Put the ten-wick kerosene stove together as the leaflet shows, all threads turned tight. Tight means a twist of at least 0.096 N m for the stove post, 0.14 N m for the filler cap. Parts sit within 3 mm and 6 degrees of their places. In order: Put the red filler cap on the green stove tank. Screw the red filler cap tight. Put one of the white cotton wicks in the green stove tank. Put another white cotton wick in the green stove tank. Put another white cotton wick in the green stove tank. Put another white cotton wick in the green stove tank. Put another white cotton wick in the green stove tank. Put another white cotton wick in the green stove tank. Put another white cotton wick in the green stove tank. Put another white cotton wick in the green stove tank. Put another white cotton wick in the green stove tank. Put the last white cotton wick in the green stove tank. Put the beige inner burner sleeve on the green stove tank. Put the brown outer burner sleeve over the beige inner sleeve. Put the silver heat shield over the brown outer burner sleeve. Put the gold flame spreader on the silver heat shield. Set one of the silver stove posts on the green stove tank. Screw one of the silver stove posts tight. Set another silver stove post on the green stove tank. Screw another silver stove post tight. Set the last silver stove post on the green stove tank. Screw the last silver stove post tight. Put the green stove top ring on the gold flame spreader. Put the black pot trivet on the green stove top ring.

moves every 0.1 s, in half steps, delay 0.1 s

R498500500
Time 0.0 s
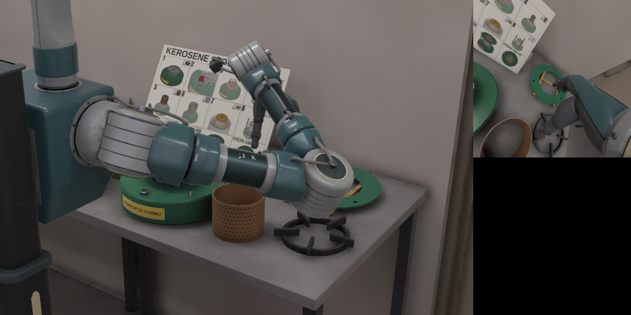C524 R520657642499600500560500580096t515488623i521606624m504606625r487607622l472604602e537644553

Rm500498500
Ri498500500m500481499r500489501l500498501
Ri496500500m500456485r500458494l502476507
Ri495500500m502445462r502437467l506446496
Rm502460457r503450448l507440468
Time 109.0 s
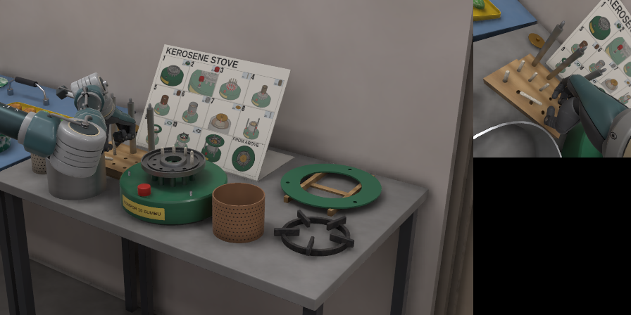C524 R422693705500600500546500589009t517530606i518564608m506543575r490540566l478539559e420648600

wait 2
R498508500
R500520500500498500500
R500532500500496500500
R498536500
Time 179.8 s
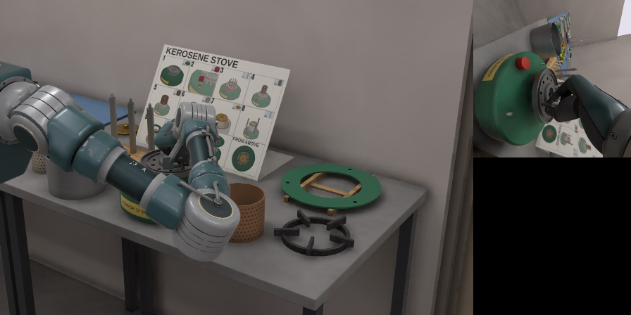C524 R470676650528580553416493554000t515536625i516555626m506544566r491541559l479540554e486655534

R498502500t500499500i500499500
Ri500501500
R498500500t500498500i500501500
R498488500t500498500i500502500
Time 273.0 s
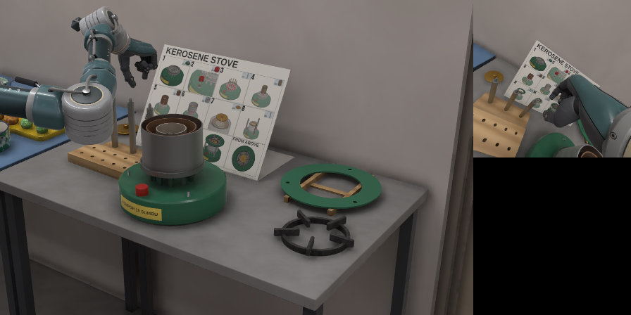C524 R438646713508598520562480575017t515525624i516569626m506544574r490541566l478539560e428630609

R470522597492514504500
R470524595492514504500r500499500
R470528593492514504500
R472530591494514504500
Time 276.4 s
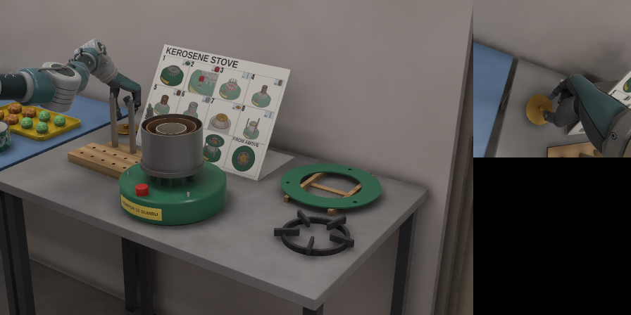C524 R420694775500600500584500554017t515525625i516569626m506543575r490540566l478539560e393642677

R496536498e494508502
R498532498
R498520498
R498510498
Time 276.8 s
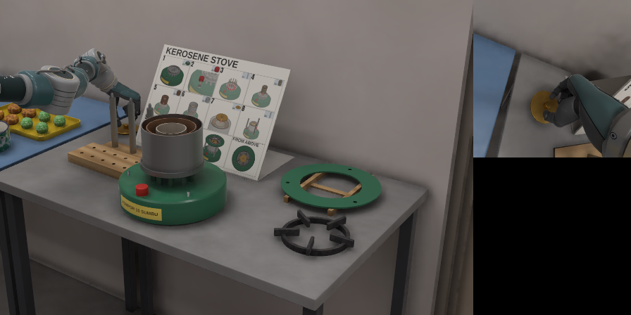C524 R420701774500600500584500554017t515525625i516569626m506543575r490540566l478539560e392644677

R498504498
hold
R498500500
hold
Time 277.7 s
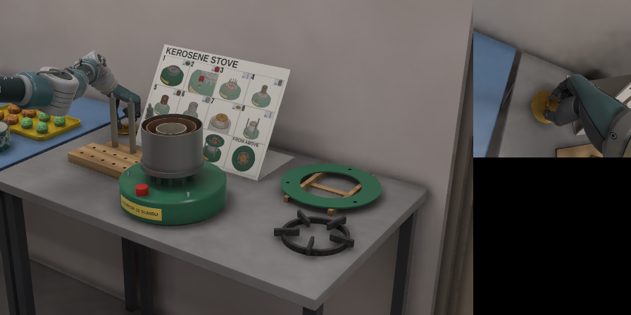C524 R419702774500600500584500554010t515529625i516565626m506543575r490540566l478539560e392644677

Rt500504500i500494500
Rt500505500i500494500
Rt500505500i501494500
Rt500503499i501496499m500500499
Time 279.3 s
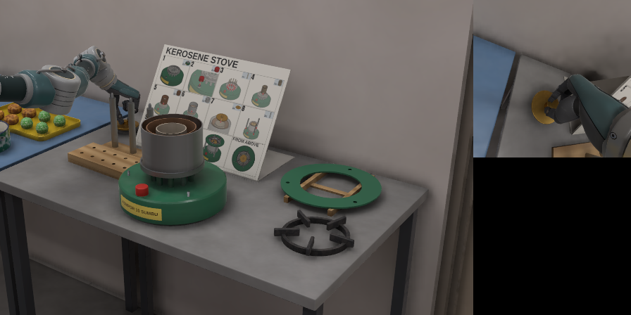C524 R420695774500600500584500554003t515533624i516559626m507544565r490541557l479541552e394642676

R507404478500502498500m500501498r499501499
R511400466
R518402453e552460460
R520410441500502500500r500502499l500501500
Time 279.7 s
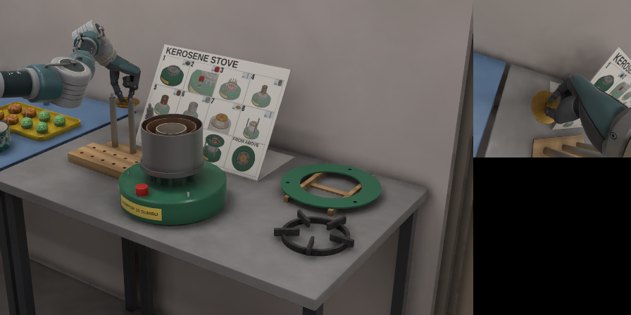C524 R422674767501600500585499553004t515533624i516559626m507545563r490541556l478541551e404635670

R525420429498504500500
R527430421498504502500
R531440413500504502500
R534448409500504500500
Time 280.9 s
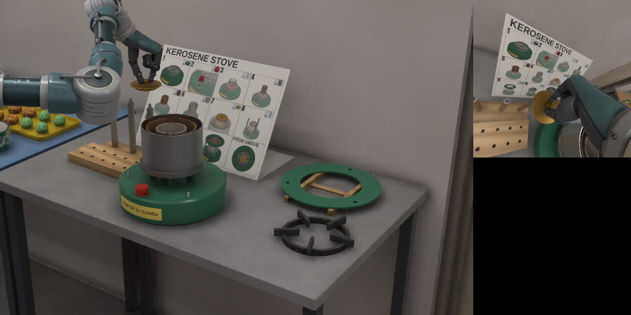C524 R445646708500600500589500545004t515533624i516559626m507545563r490543556l478542551e428628618

R534488405500504500500
R534490407500506500500
R532492409
R532492411498504500500e487482413
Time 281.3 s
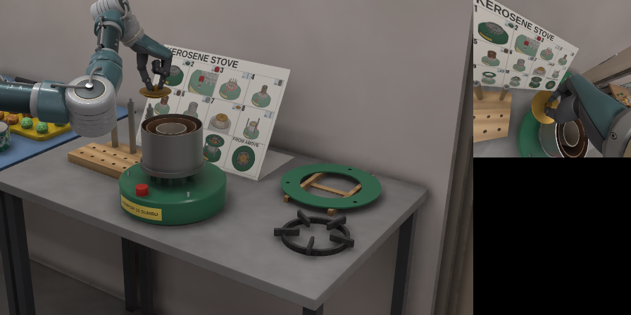C524 R453644688500600500591500542004t515533624i516559626m507545563r490543556l478542551e427626599

R531494415498504500500
R529496417500504500500
R527500421500504500500
R525504425
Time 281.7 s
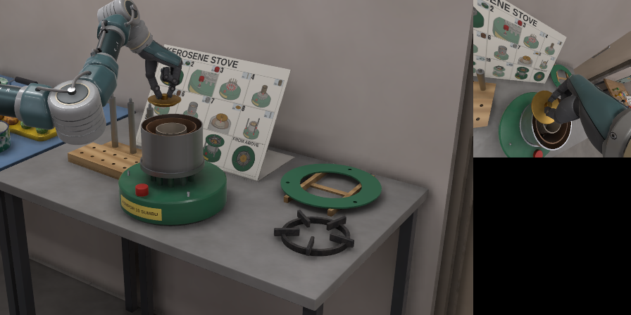C524 R460643670500600500592500540004t515533624i516559626m507545563r490543556l478542551e423622582

R520514437498502500500
R516522451
R507528474500502500500
R500526492
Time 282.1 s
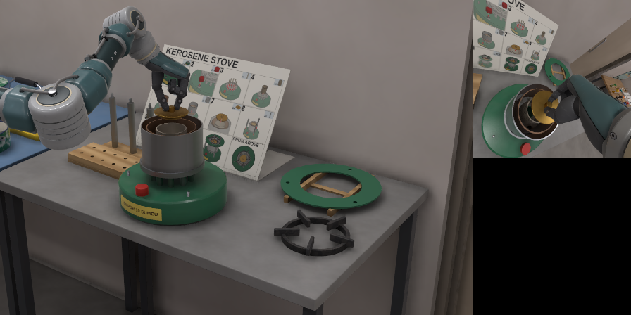C524 R464647659500600500592500538004t515533624i516559626m507545563r490543556l478542551e418620572

R498518500
R498506500
hold
hold
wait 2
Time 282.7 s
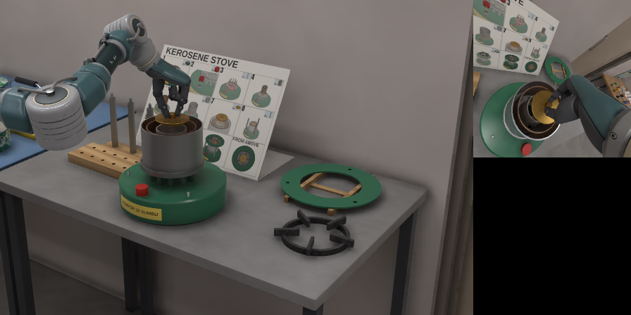C524 R464649659500600500592500538004t515533624i516559626m507545563r490543556l478542551e418620571

hold
R496504502
R494506504502500498500
R494508506
R496510504
R496510504
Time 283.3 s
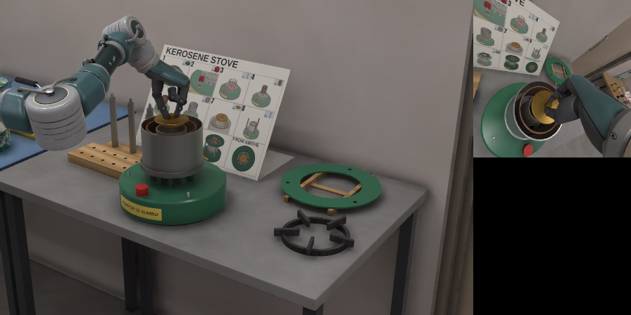C524 R464650660501600501592499538004t515533624i516559626m507545563r490543556l478542551e418620571

R496510502502500500500
R496510500
R496510500
R496510500
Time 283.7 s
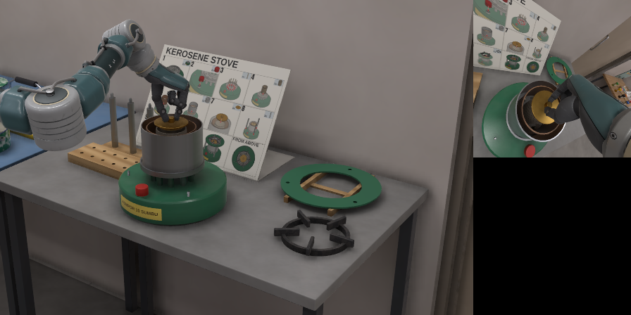C524 R464653660501600501592499538004t515533624i516559626m507545563r490543556l478542551e417620570

R498510500
R498510500
R498510500
R496510500
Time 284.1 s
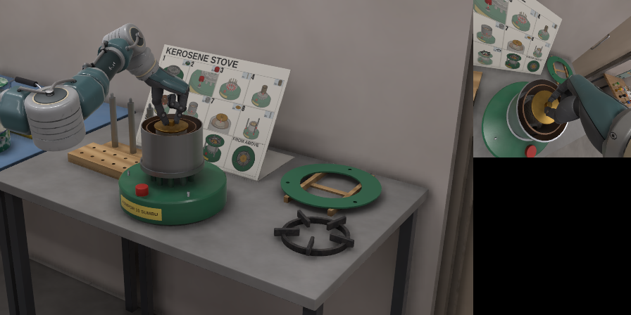C524 R464655661501600501592499538004t515533624i516559626m507545563r490543556l478542551e417620570

R496508500
R498506500
R498500500
hold
hold
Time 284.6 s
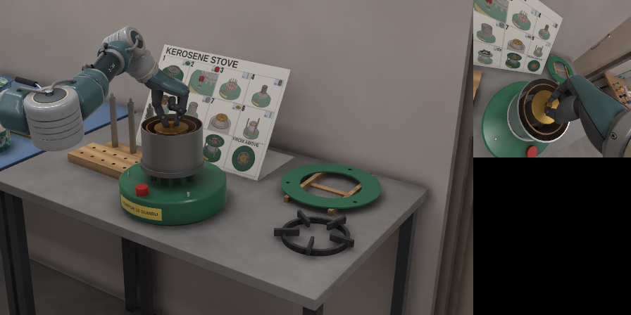C524 R464655660501600502592499538004t515534624i516559626m507545563r490543556l478542551e417620570

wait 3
R498500500t500505499i501494498
Rt500501500i500499500
R498498500t500499500i500501500
R498496500t500499500i500502500
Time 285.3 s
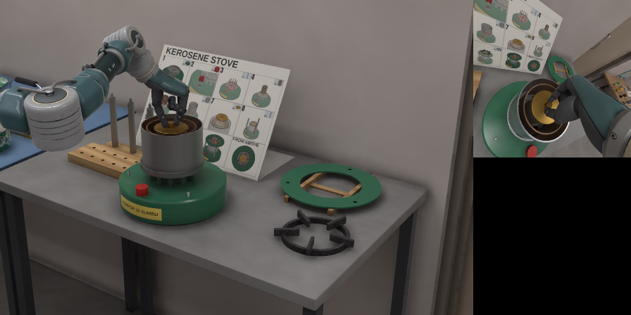C524 R464655660501600501592499538006t515532625i515560626m507545563r490543556l478542551e417620570

R498486500t500498500i500502500
R496474502t500498500i499503500
R494472510500498498500t500493500i499508500m500499503r500498502l500499502
R491480522i499508499m500498504r500499504l500499503
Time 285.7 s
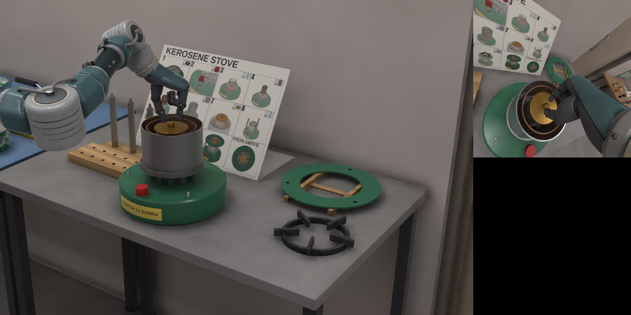C524 R463651661501600502592498539011t515529625i515564626m507545564r490543556l478542552e418620571

R484488545498496500500m500497505r500497504l501498505
R477492569498494500500m500500506r500499505l501499503
R470496589500492500500r500500504l500500502
R466498599500492500500m500501504r500500504l500500502
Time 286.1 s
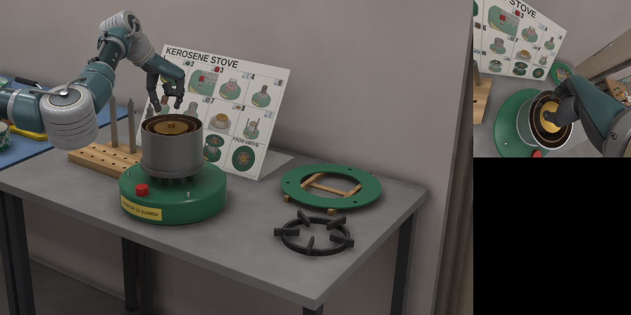C524 R459649675501600501591499542017t515525625i514570625m507543571r490541562l478540556e423625584

R464500605500490500500r500500502
R464502605500490500500m500500502r500500502l500500502e518514597
R466504601500492500500i500499500m499500502r500500502
R466506597500492500500l501500501
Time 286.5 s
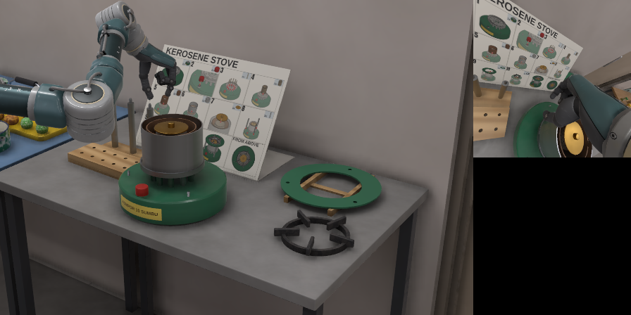C524 R452649697500600500587499548017t515524625i514570625m506543573r490541565l478540558e428628605

R466514593500492500500
R468518589500492500500l501499501
R473528575500492500500i500499500
R480536557
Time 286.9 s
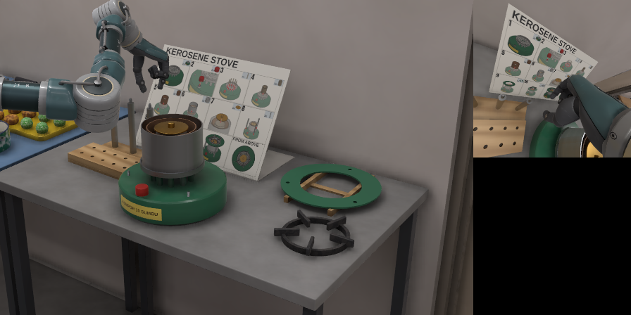C524 R446653716500600500584500554017t515524625i515570625m506543574r490540566l479539559e427631623

R489538530500498498500
R494532510
R496518500
hold
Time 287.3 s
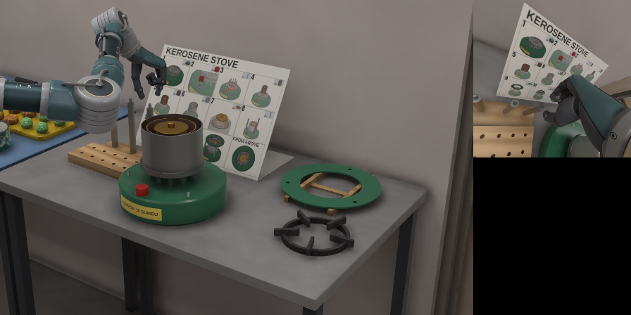C524 R444659720500600499584500554017t515524625i515570625m506543574r490540566l479539559e426634625

hold
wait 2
R498510500
R498524500502500502500
R498538500e500506488
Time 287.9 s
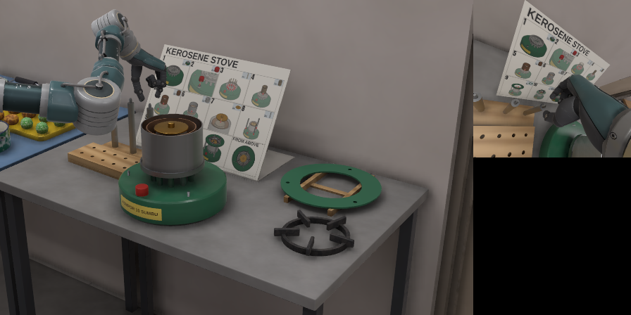C524 R444662720500600500584500555017t515524625i515570625m506543574r490540566l479539559e426635625

R498542498e501508486
R498536498e498514492
R498528498
hold
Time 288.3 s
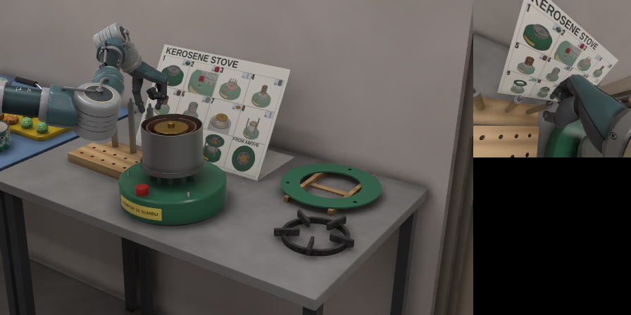C524 R445669720500600500584500554017t515524625i515570625m506543574r490540566l479539559e426637623

R496504500
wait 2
Rt500504500i500497500
Rt500506500i500495500
Rt500506500i500495500
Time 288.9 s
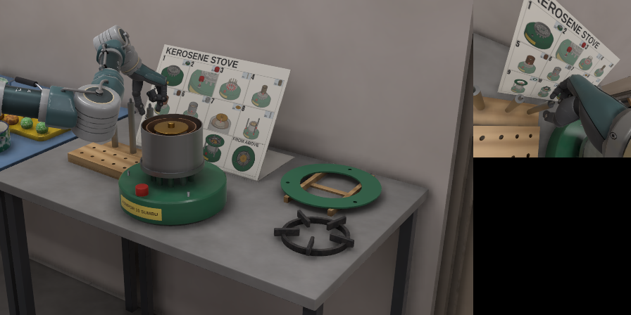C524 R444670720500600500584500554015t515526625i515569625m506543574r490540566l479539559e425638623

Rt500505500i500494500
Rt500505500i500494500
Rt500505500i501494500
Rt500502499i500498499
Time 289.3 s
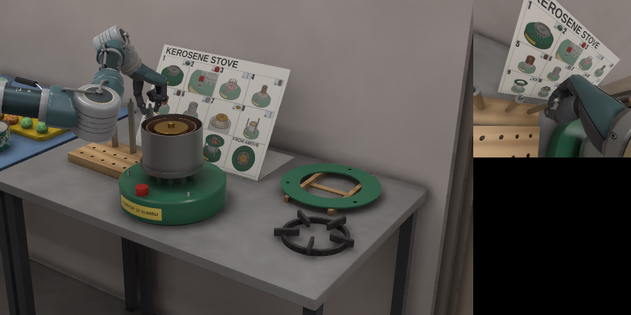C524 R444670720500600500584500554006t515532625i515563626m506543574r490540566l479539559e425638623

Rt501506498i501494498m500500499r500500499
Rt501511496i501490496m500500497r500500497l500500497
Rt501513496i502488496
Rm500500497r500500497
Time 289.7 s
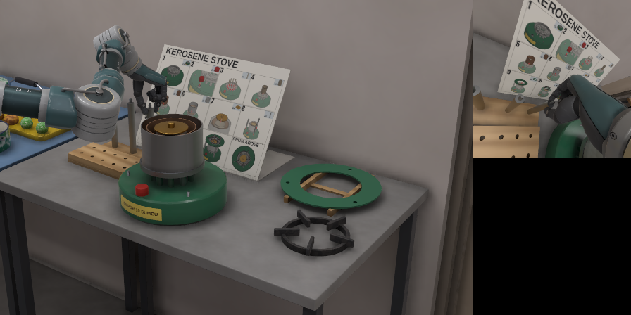C524 R444670720500600500584500554004t515533624i515561625m506543572r490540564l479539558e425638623

Rm500500497r500500497l501501498
Rm500500497r500500497l501501498
Rm500500497r500500497l501501498
Rm500500497r500500497l500500498
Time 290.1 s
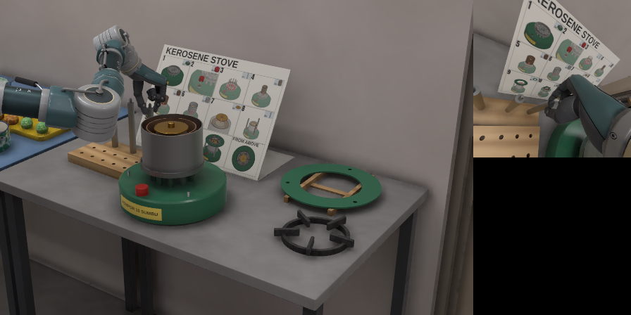C524 R444670720500600500584500554004t515533624i516561625m506544569r490540561l479540555e425638623

R498498500
R498484500t502512496m500500497r500501497l500500498
R498470500
R498462496m500500497l500501498
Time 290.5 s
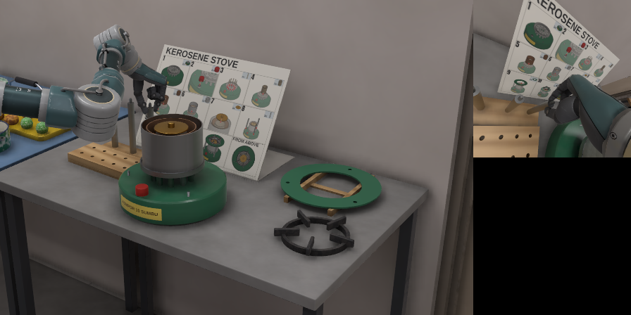C524 R445668720500600500584500554004t515533624i516561625m506544565r490541558l479540553e426637624

R504460492
R519460477500502500500m500501498r499501499
R534460461500504500500
R548454446500508500500
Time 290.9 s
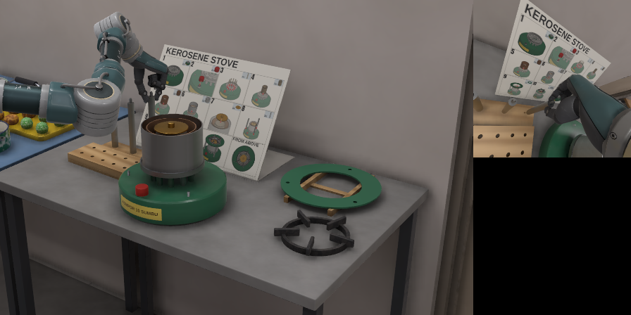C524 R447659717499600500584500554004t515533624i516561625m506544563r490542556l478541551e427633621

R557450434500510500500r500502499
R563450428500510498500e506470448
R563452428498508498500
R563452430500508500500
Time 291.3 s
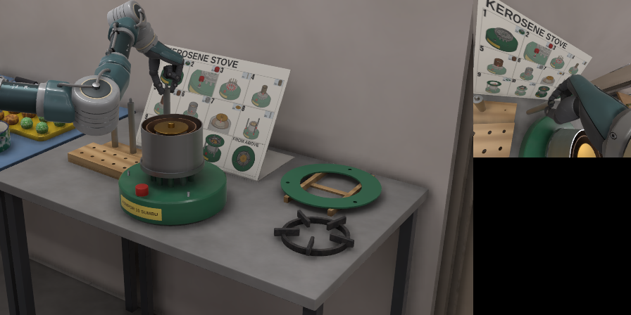C524 R461649703500600500588500548005t515533624i516561625m506545562r490543556l478541551e428628610

R559456434500510500500
R554460438500508500500
R548468444498508500500
R542476452500506498500
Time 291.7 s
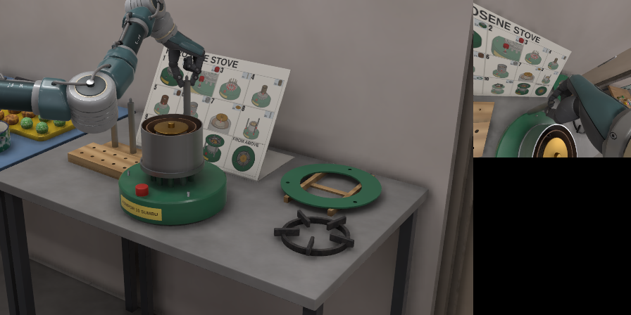C524 R474640689499600500590501543005t515533624i516561625m506545562r490543556l478541551e428624604

R534486461500506498500
R519506477
R504522492
R498530498
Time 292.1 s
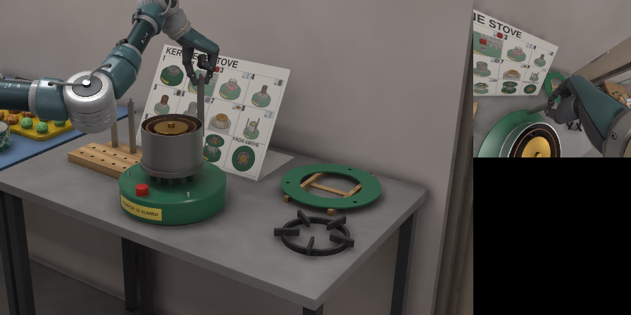C524 R480639682500600500592500539005t515533624i516561625m506545562r490543556l478541551e427624601

R496526500
R496518500
hold
hold
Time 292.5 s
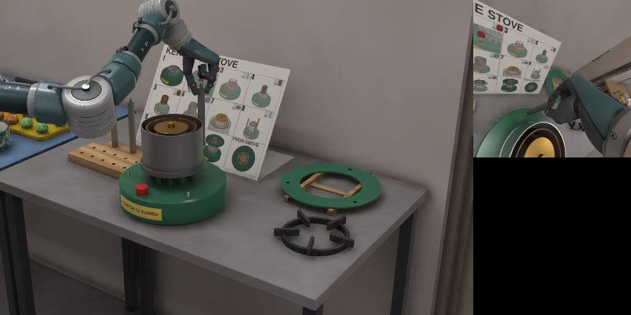C524 R480644682500600500592500539005t515533624i516561625m506545562r490543556l478541551e427626599

hold
hold
hold
hold
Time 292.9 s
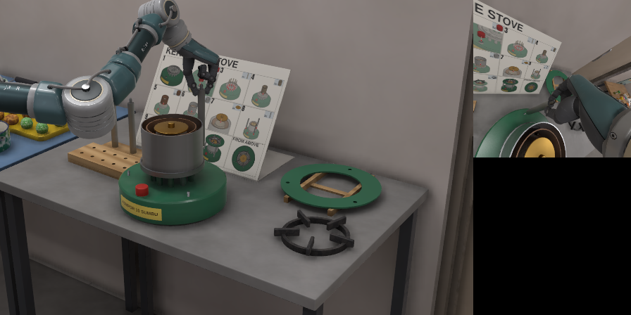C524 R480644682500600500592500539005t515533624i516561625m506545562r490543556l478541551e427626599

hold
hold
R496500500
hold
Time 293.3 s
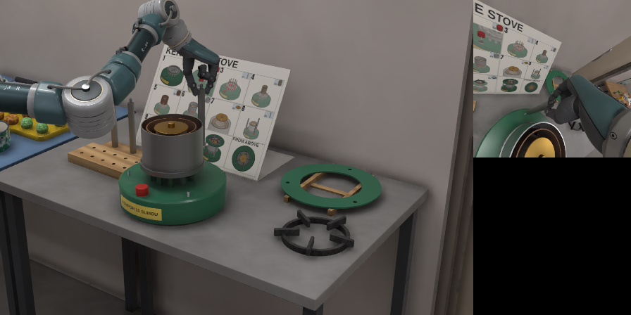C524 R480644682500600500592500539005t515533624i516561625m506545562r490543556l478541551e427626599

R496500500
hold
hold
R496510500
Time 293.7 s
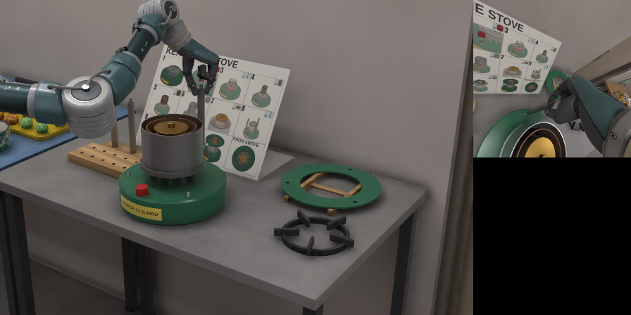C524 R480644682500600500592500539005t515533624i516561625m506545562r490543556l478541551e427626599

R494520500
R494526498
R496524498
R498524500
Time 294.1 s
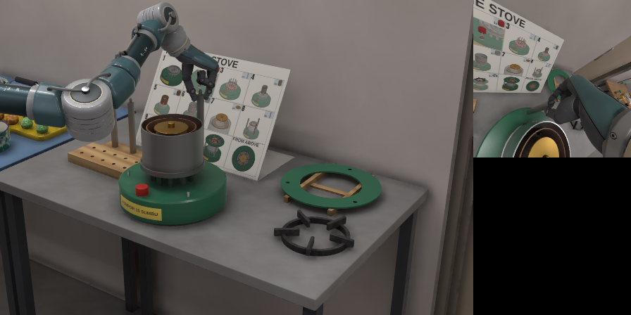C524 R479649682500600500592500539005t515533624i516561625m506545562r490543556l478541551e427627598

R498520500
R496512500e498498492
Re500492496
hold
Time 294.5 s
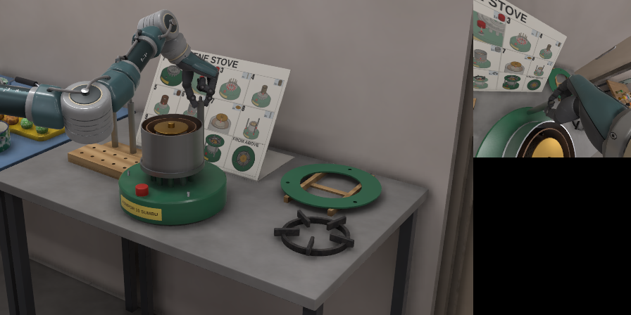C524 R479651682500600500592500539005t515533624i516561625m506545562r490543556l478541551e427627597

hold
hold
R498502500
R498504500
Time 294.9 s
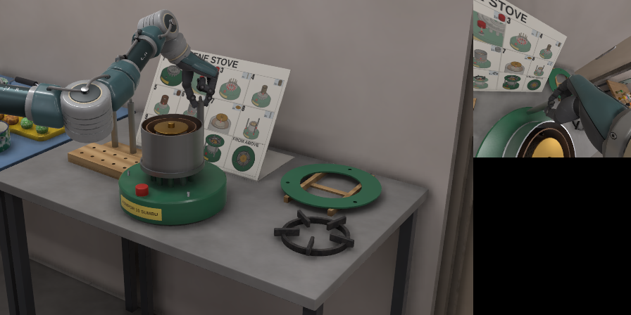C524 R479652682500600500592500539005t515533624i516561625m506545562r490543556l478541551e427627597

R496504500
R496504500
R498506500
R498506500
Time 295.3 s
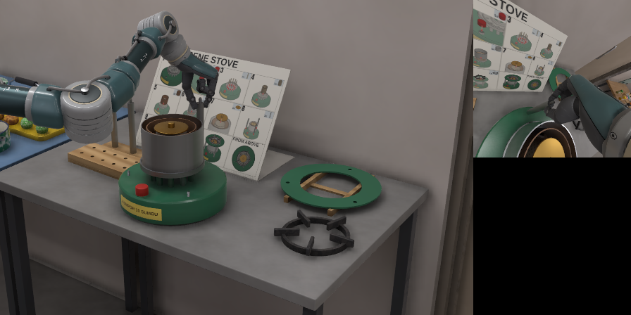C524 R479653682500600500592500539005t515533624i516561625m506545562r490543556l478541551e427627597

R496506500
R498500500
hold
R498500500
hold
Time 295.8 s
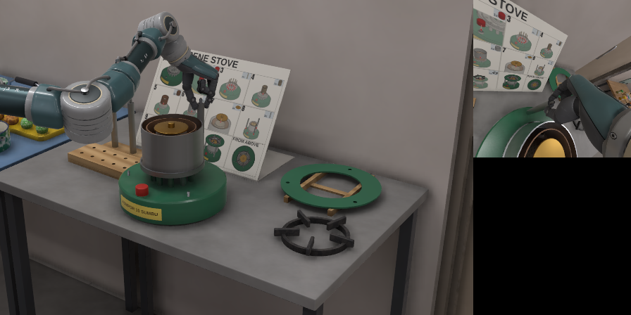C524 R479653682500600500592500539005t515534624i516561625m506545562r490543556l478541551e427627597

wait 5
R496502500
R496506500
R498508500
R498512500
R498500500t503511497
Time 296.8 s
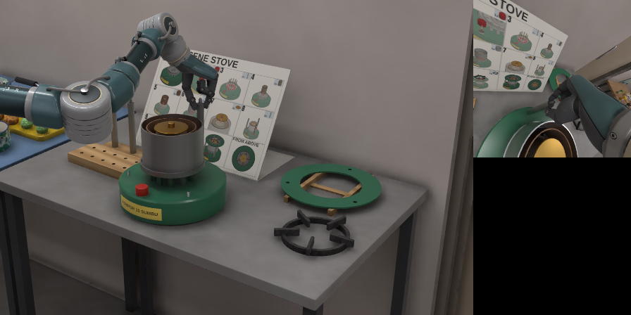C524 R479653682500600501592500539004t515534624i516561625m506545562r490543556l478541551e426627597

hold
hold
hold
hold
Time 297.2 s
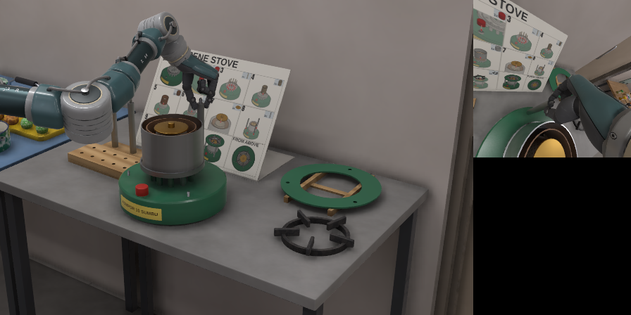C524 R479653682500600500592500539005t517533624i516561625m506545562r490543556l478541551e427627597

hold
R496496500
R496492500
R498492500
Rt500512497
